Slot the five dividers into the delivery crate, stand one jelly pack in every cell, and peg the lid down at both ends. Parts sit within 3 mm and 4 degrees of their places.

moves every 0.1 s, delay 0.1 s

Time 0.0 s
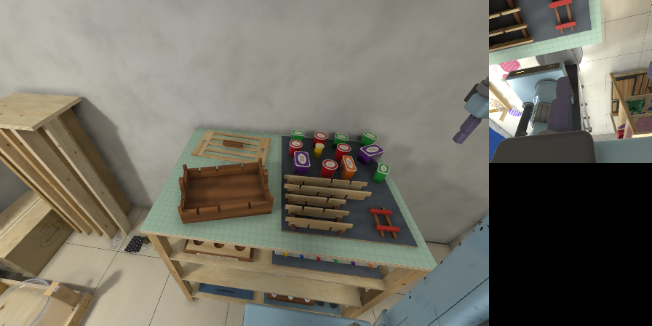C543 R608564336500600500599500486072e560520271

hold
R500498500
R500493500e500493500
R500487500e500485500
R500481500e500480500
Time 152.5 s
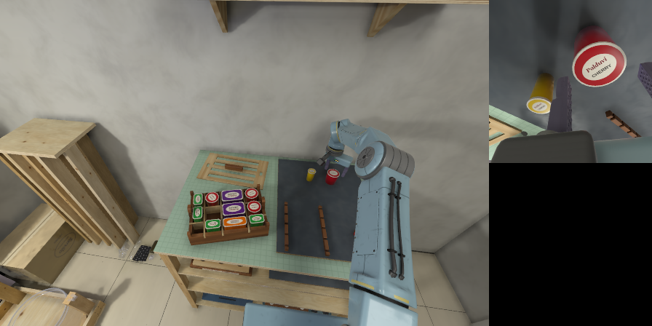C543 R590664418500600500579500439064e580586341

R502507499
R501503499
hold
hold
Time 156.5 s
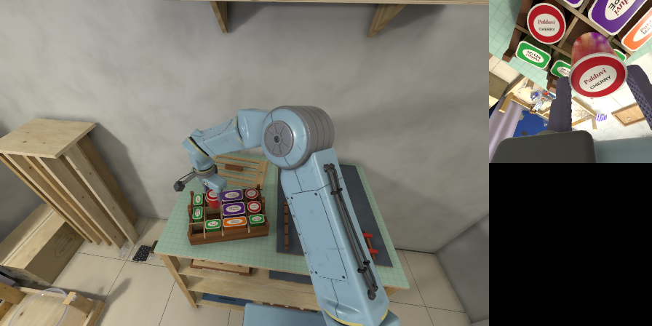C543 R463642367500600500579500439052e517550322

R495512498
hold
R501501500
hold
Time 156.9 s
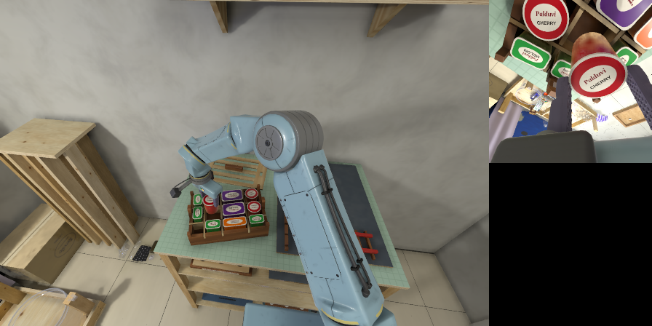C543 R460647366500600500579500439052e514553323

hold
R500510500
R500520500
R500526500
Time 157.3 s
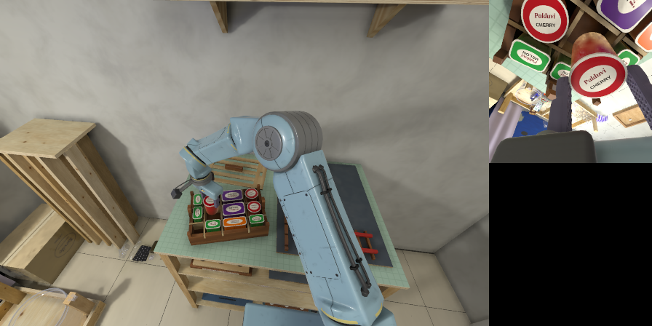C543 R460650366500600500579500439052e514553324

R500526499
R500523499
R500519500
R500515500
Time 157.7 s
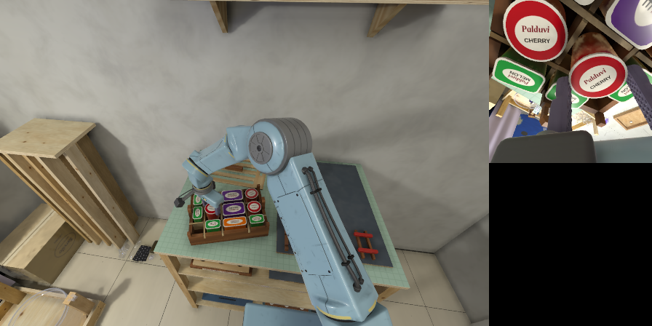C543 R460660366500600500579500439052e511559327

R500511499
R500505500
R500501500
hold
R500501500
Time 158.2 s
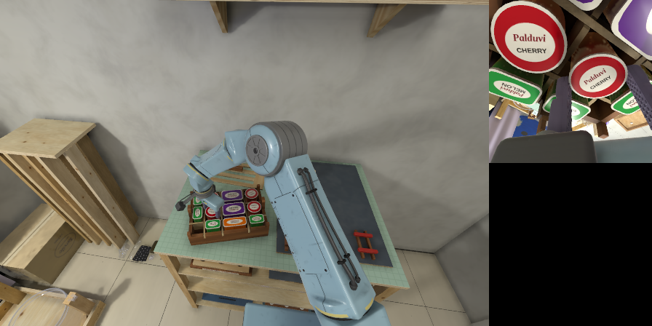C543 R460664366500600500579500439052e510561328

R500501500500500500506
hold
hold
hold
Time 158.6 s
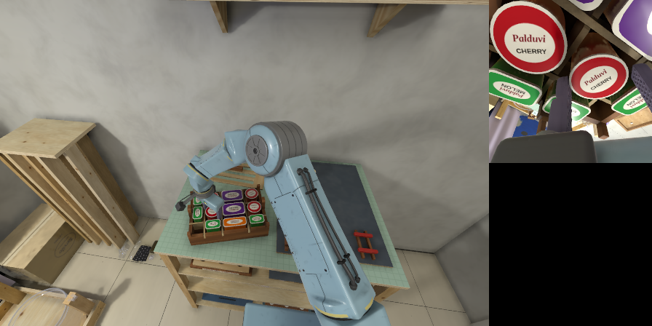C543 R460664366500600500579500439058e510561328

hold
R500499501
R499495501
R499482501
R502470501
R516467507
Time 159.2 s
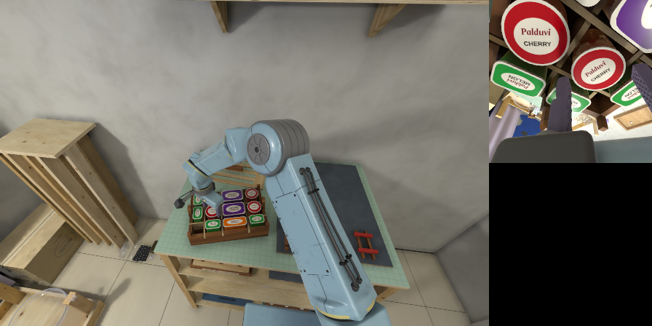C543 R460659366500600500579500439058e510560327

R531472515e528484497
R543484520e532490503
R549494523e532494505
R550500524e531498507
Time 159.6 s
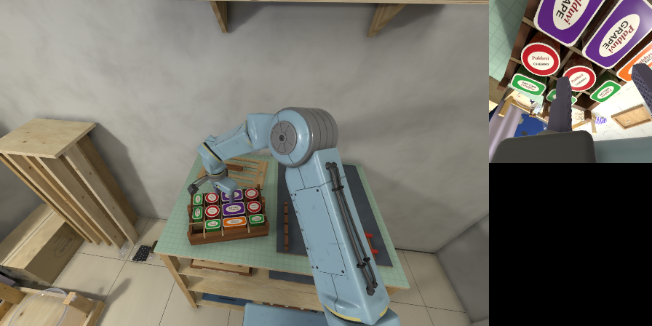C543 R475649373500600500579500439058e521553326

R551501524e531500507
R551502523e530501506
R551501523e530503506
R551501524
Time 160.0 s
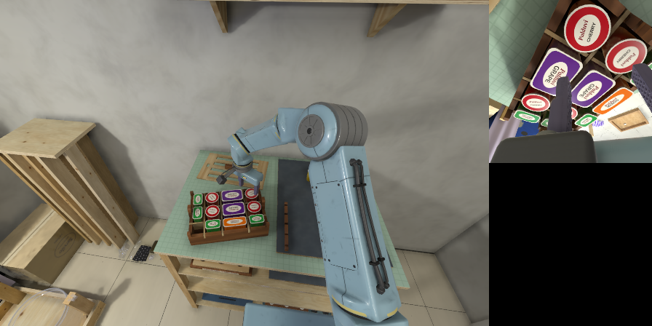C543 R497650383500600500579500439058e534553328

R551502524
R551502524
R551502524
R551501524
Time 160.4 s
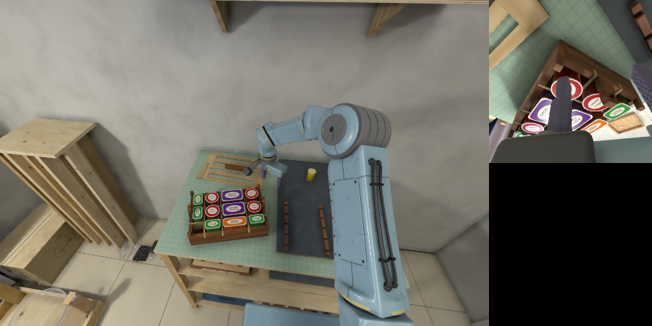C543 R519650393500600500579500439058e546555331

R551501524
R552502524
R551502524e527517508
R551502523
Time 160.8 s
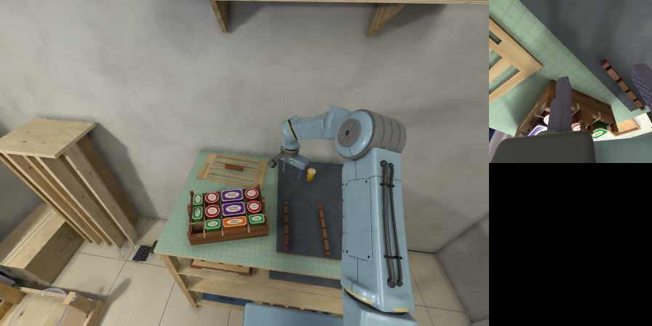C543 R541651403500600500579500439058e557560334

R550502523
R544504520
R535507517
R520509510
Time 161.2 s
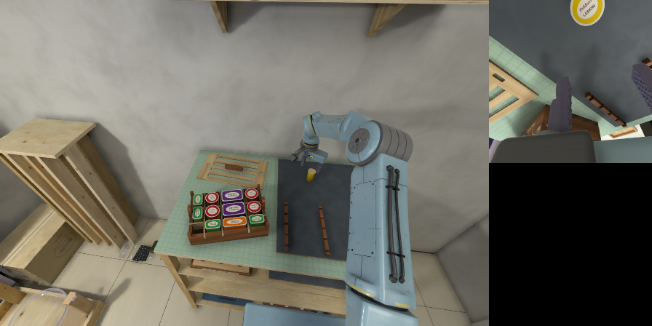C543 R561652412500600499579500439058e567569337

R507510504
R501506500
hold
hold
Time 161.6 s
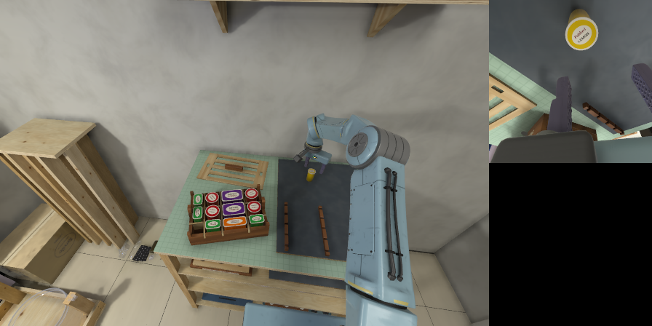C543 R565655414500600500579500439058e569573339

R500500500
R501502502500500500488
R505507508
R509514514
R509520513
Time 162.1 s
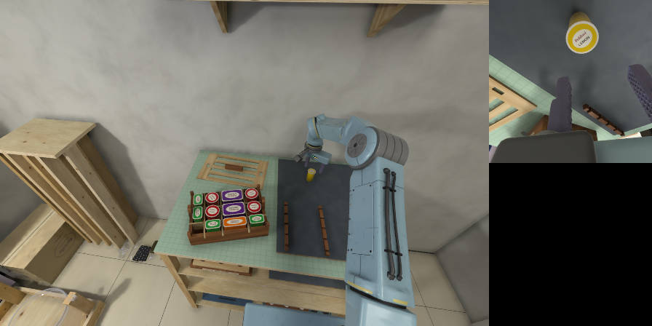C543 R566656416500600500579500439049e569575341

R507522509
R504518504
R503514500
hold
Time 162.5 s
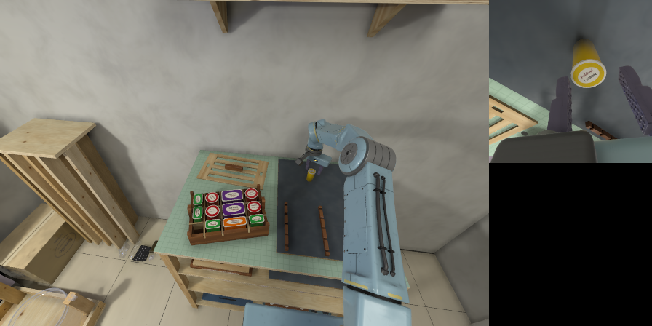C543 R569665420500600500579500439046e570584344

R501503500
hold
hold
R500499500501500500486
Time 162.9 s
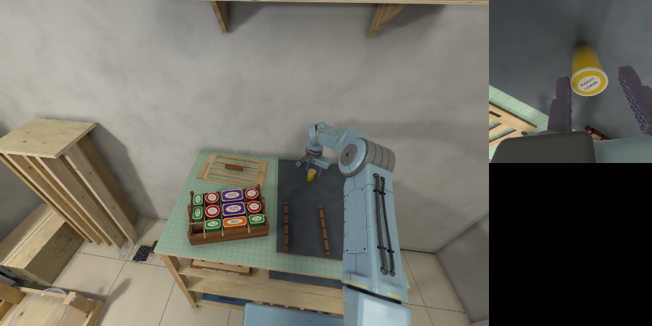C543 R569667419500600500579500439046e570585344

hold
hold
R500501500
R500498500
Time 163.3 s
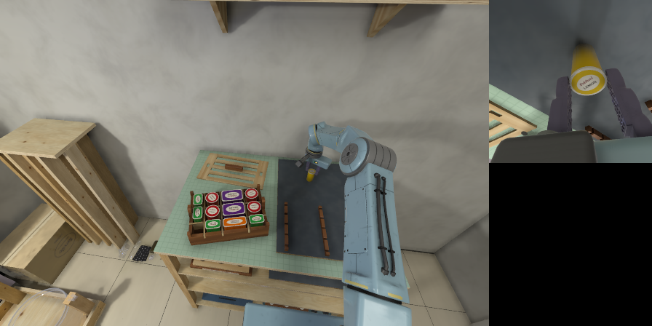C543 R569667419500600501579500439034e570585344

R500486500499500500497
R499471500
R496457498
R490452494e496471488
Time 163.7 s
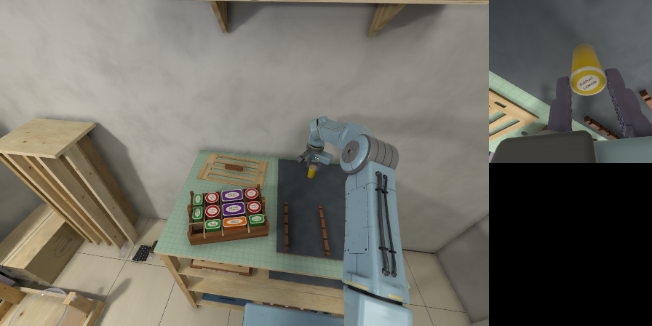C543 R569658419500600500579500439034e570582343

R477459486e493465484
R464472479e488464483
R456484475e484466483
R453490472500500500500e483470484
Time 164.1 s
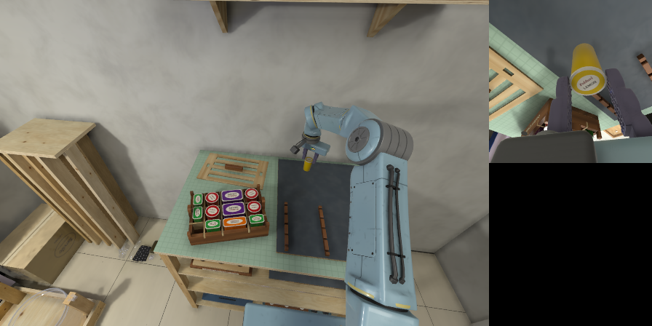C543 R557643412500600500579500439034e566567337

R453495472
R453497472
R453499472
R453499471
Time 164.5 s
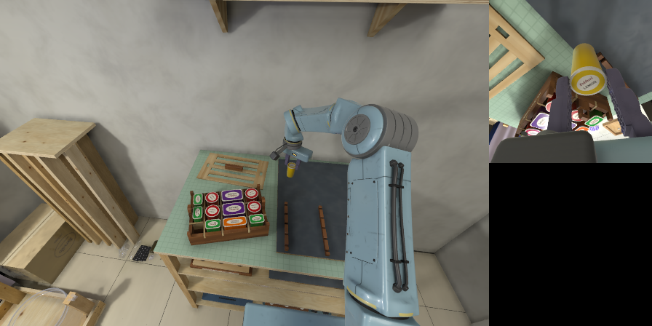C543 R537641400500600500579500439034e558556330

R453499472
R453498472
R452498472
R453498472e479491492
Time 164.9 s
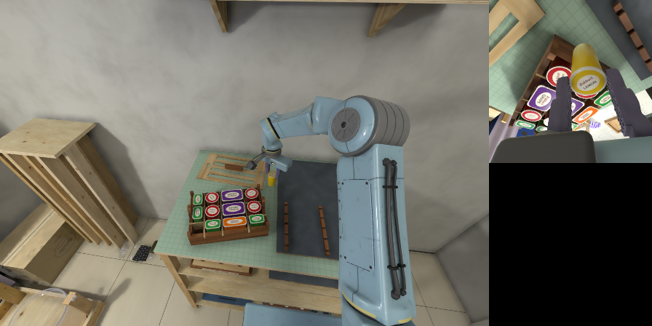C543 R516640388500600501579500439034e548549326

R453499472
R453499472
R452499471
R453499472
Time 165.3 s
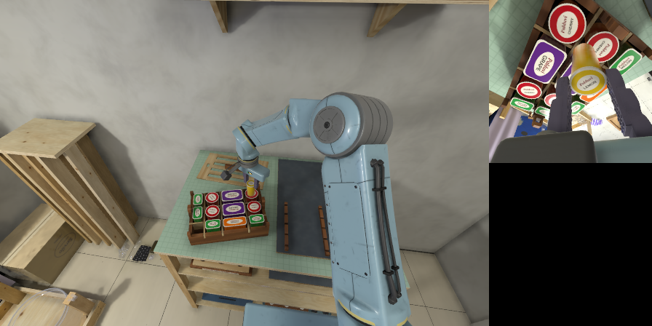C543 R496640376500600501579500439034e538545322

R453499472
R452499471
R453499471
R453499472e476503495
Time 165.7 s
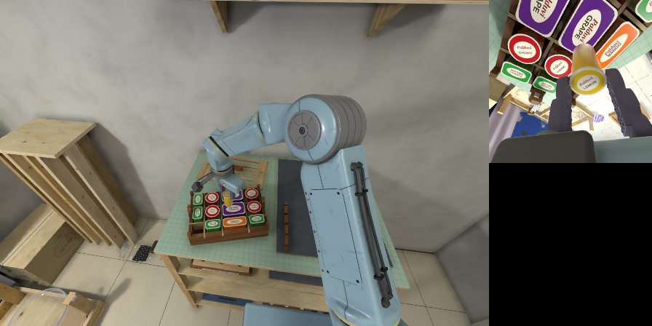C543 R475640364500600501579500439034e526544318

R454499473e476504496
R455501473499499501500e473505495
R463509478e475508497
R474517484e479511501
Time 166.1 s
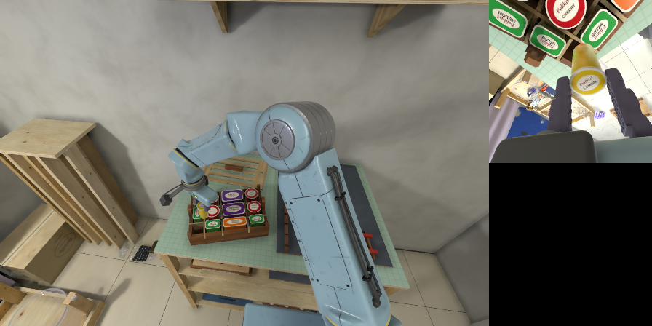C543 R456640352500600500579500439034e515545316

R487517492e487509503
R495512497500500500500e494506504
R500506500
hold
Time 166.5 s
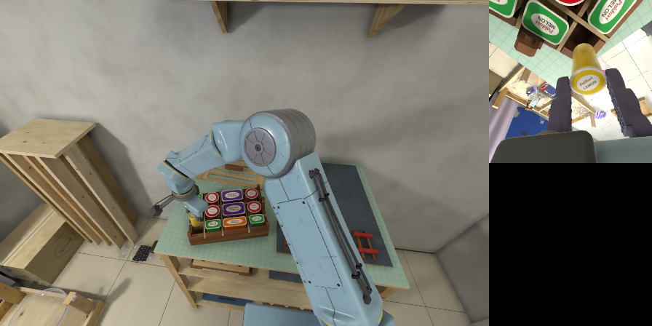C543 R451647349500600500579500439034e508549316

hold
hold
R500510500
R500520500501501500500
R500526500
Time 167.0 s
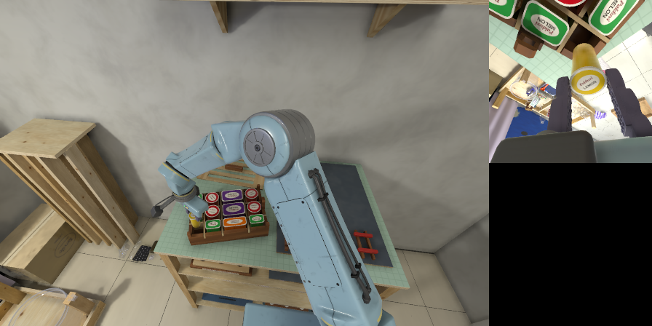C543 R451648349500600500579500439034e508550317

R500526500
R500524500
R500519500
R500514499
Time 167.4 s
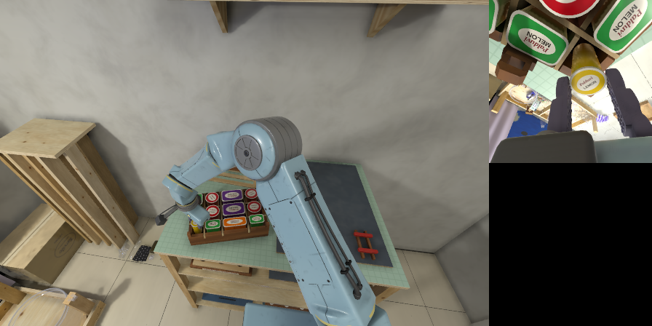C543 R451660349500600501579500438034e504555320

R500511499
R500507500
hold
hold
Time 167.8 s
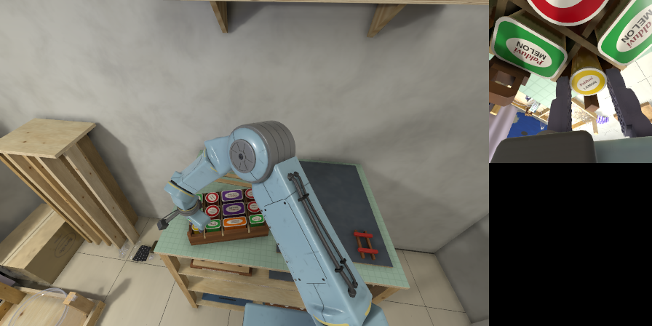C543 R450664349500600501579501439034e502558321

R501501500500500499506
hold
R500500500500500500500
hold
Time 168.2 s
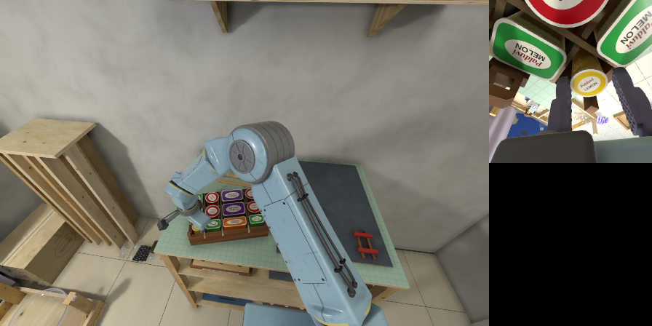C543 R451665349501600501579500439040e502558321

R500499501
R499498501
R499489501
R499476500
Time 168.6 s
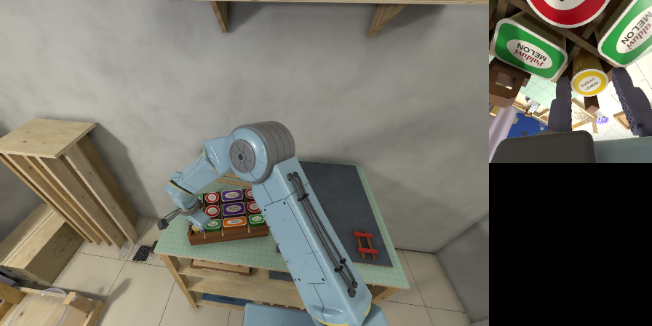C543 R451664349500600501579500438040e502558321

R502469508500503501500
R507471523500508503500e519491502
R513482536500513505500e521499510
R516494542501516506500e518506514
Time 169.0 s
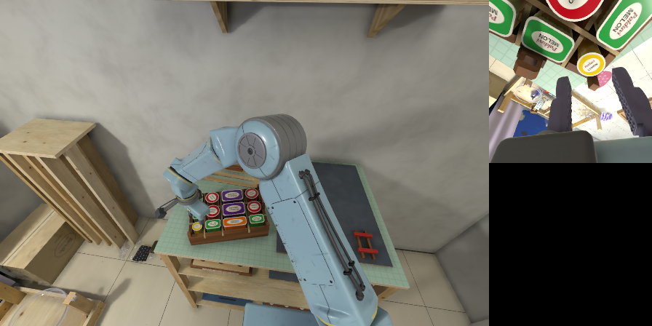C543 R452653354498600501575502434040e508553320

R515503545501518506500e515511517
R515507546501518506500e514515519
R516508547501518507500
R517507547501518507500
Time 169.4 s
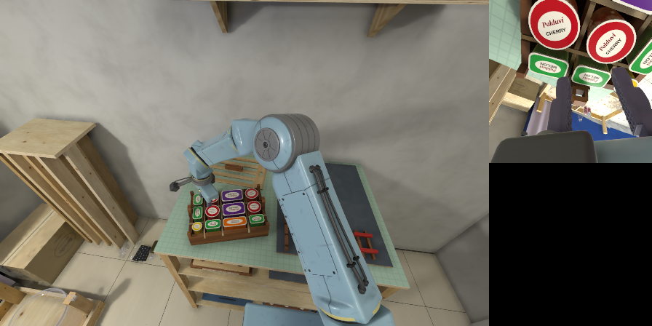C543 R458652372490599503556508417040e514557327

R517506546501518506500
R516507545501517506500
R516507546501517507500
R517507547501518507500
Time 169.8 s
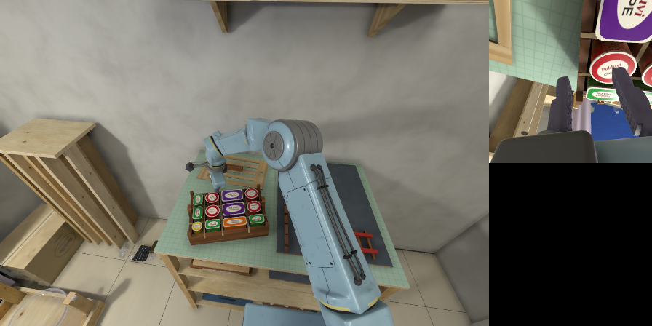C543 R465655392482598508531513406040e519565334

R516507546501518506500
R516507547501518506500
R517507547501517507500
R517507546501517507500
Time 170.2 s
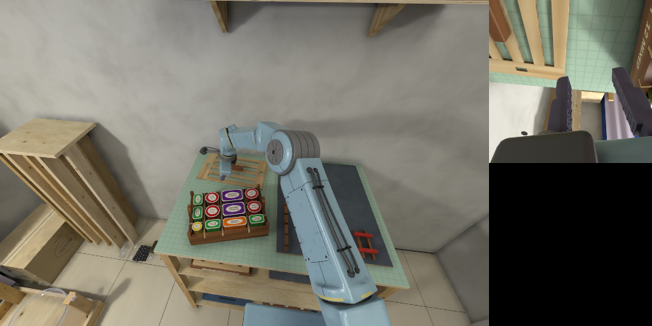C543 R473658413476596515503516401040e523576341

R515507543501517506500
R513506537501515505500
R510504528501510504500
R506502518501506502500
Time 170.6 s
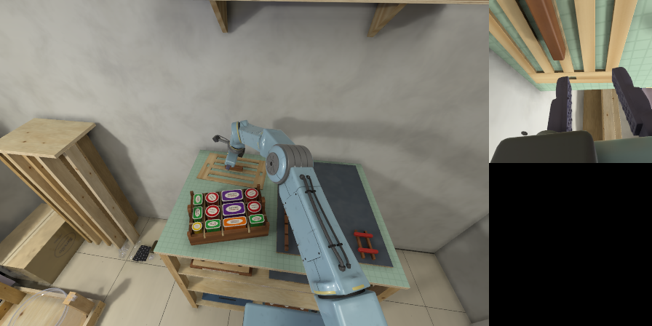C543 R479661431472593522478516404040e523591347

R503501509501504501500
R501500503
hold
hold
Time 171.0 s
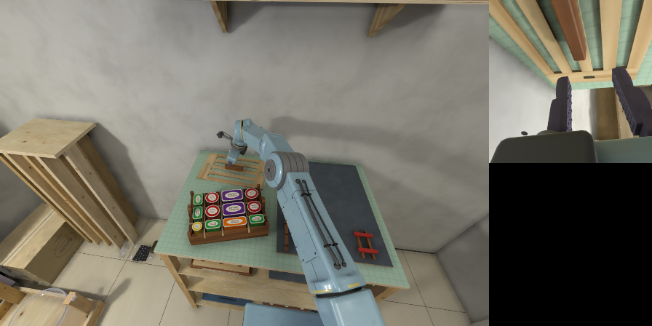C543 R481661436471592525471516406040e523597349

R499500500
hold
hold
R506510502500500500491
R512519503
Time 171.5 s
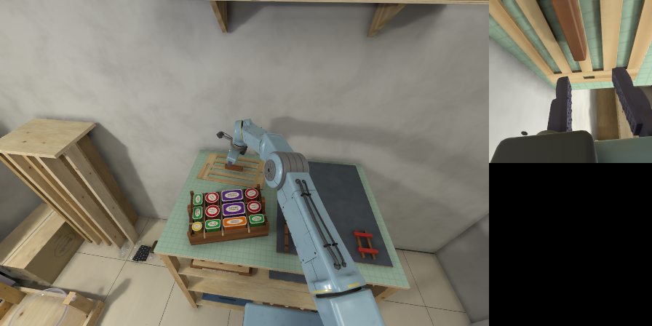C543 R481662436471592525471516406040e523597349

R512525504
R507523504
R500522503
R497517503500500499500
